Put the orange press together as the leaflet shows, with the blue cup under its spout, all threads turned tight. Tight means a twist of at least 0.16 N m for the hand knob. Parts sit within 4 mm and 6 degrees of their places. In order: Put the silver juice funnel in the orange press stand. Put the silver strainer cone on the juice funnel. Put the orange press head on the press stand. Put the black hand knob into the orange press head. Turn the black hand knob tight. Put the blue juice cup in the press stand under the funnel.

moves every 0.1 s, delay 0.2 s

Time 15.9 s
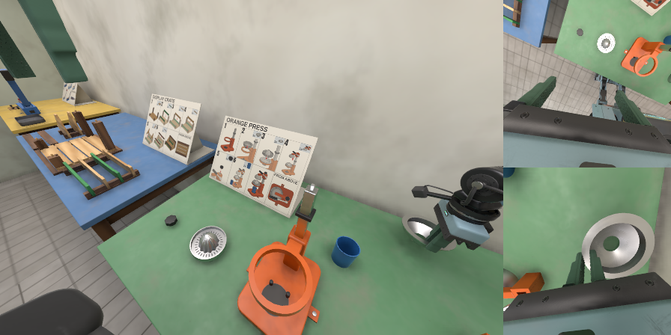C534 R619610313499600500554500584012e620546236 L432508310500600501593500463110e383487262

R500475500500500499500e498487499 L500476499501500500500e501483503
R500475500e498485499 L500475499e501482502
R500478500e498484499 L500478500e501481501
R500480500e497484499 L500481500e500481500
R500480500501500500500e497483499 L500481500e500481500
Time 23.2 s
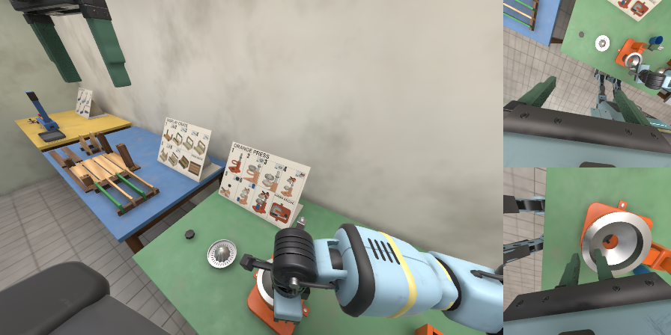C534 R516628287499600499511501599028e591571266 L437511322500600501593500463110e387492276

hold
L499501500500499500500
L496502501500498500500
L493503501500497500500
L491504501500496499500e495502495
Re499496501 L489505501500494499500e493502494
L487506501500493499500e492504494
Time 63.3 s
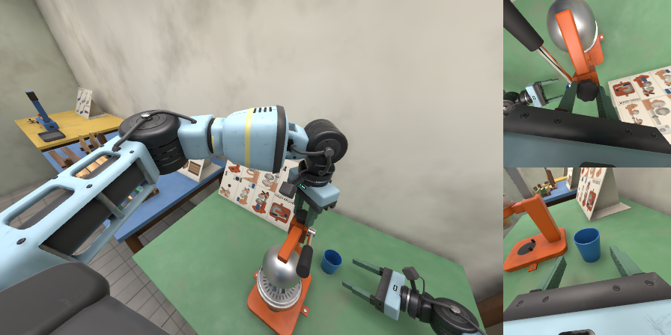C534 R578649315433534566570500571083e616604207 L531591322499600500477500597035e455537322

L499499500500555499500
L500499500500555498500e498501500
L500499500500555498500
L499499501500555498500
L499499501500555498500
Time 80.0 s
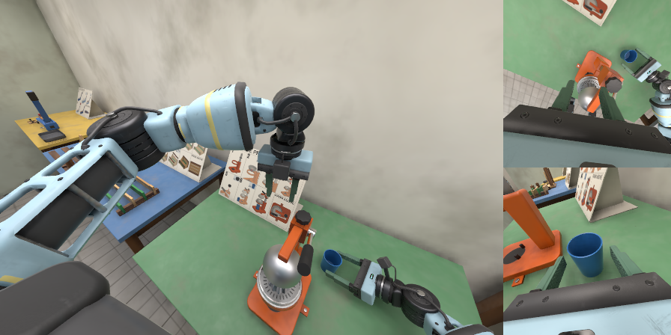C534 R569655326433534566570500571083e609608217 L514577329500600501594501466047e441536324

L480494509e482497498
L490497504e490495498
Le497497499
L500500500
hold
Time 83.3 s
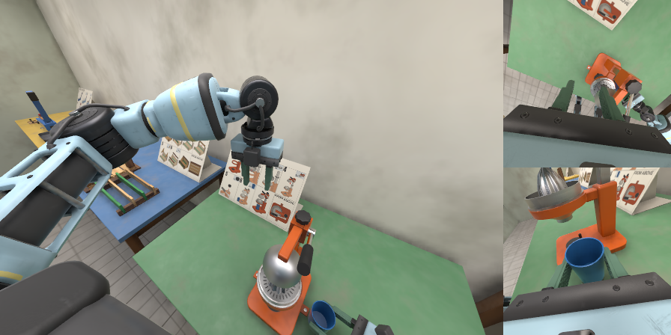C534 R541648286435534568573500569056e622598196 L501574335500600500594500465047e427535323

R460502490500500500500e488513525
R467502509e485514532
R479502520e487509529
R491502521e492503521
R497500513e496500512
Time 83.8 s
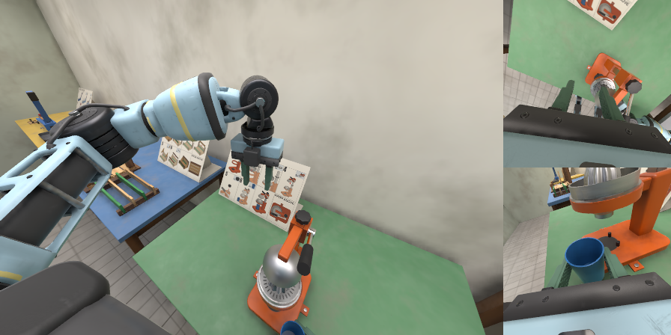C534 R519649279436534569573500568056e617602211 L501573334500600500594500465047e427535323

Re499500504
R500500500500501500500
hold
hold
hold
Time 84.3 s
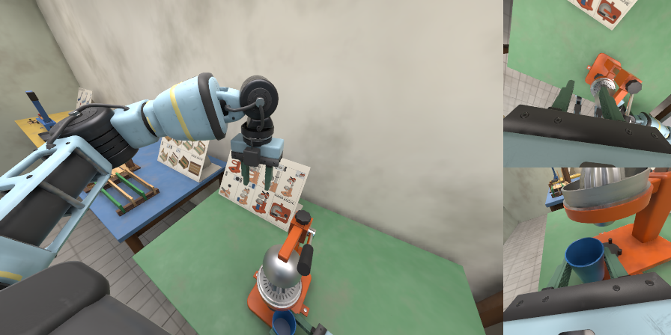C534 R517649284437535569574500568056e616602214 L501573334500600500594500465047e427535323

R500500500
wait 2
R499501510
R498501521
R497501528
R497501531
R497502527
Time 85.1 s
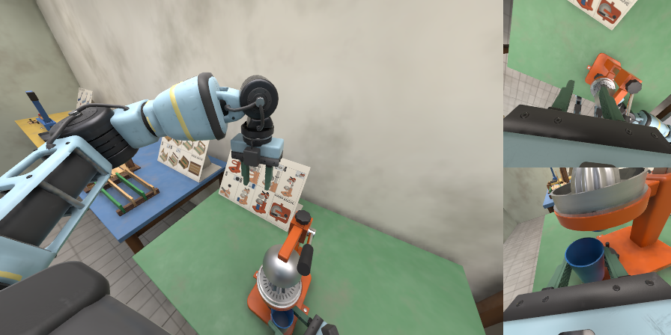C534 R517649292437534569574500567056e614602220 L501573334500600500594500465047e427535323

R498502521
R498503513
R499504508
hold
hold
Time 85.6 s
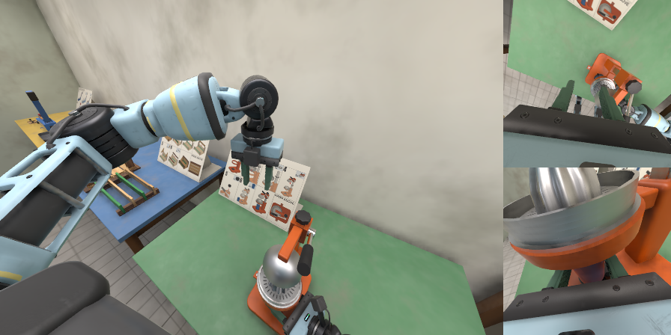C534 R515651302437534569574500567056e610603226 L501573334500600500594500465047e427535323

hold
hold
R500501500500500500516
hold
R500501500
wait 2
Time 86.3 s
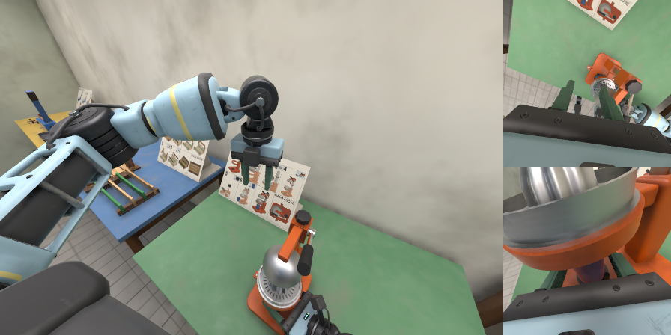C534 R515651302437534569574500567072e610603226 L501573334500600500594500465047e427535323

hold
R505498494
R512497487
R519497480
R523496475
R525495472
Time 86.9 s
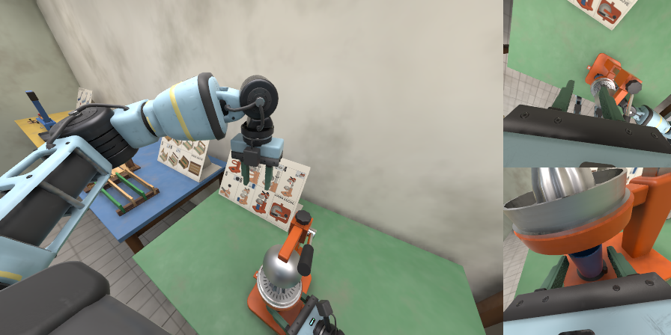C534 R519650298437534569574500567072e612602223 L501573334500600500594500465047e427535323

R526493471
R527488472
R526484472
R524481473500500501500
R521480476
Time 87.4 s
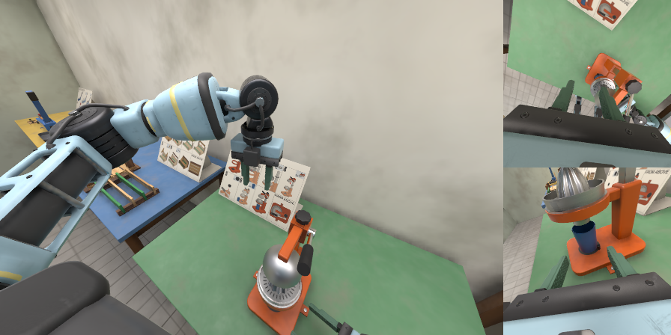C534 R535645281437535569574500567072e624594200 L501573334500600500594500465047e427535323

R516484482
R510489489
R505494495
hold
hold
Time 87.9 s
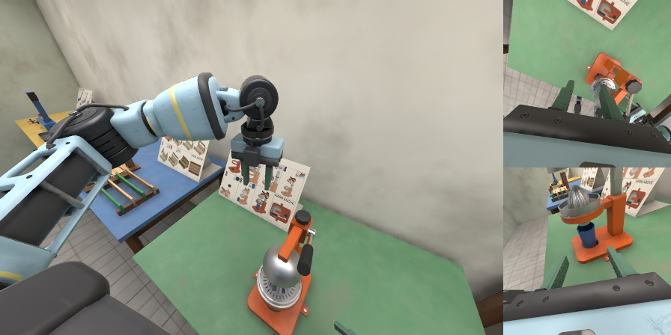C534 R542637273437534569574500567072e628586187 L501573334500600500594500465047e427535323

hold
hold
hold
hold
hold
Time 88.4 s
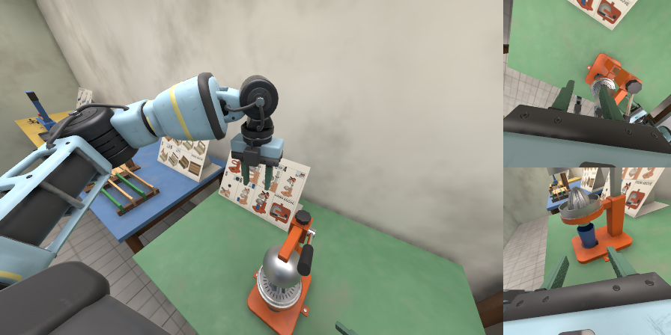C534 R542637273437534569574500567072e628587187 L501573334500600500594500465047e427535323

hold
hold
hold
hold
hold
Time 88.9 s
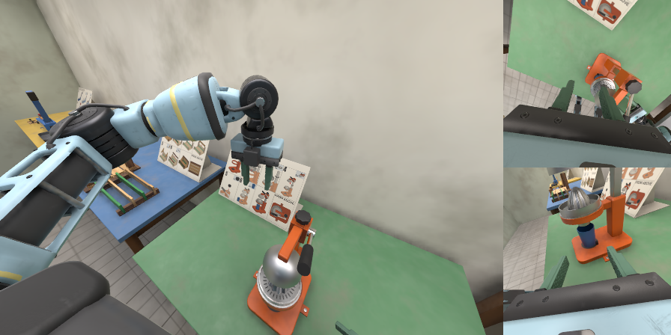C534 R542637273437534569574500567072e628587187 L501573334500600500594500465047e427535323

done
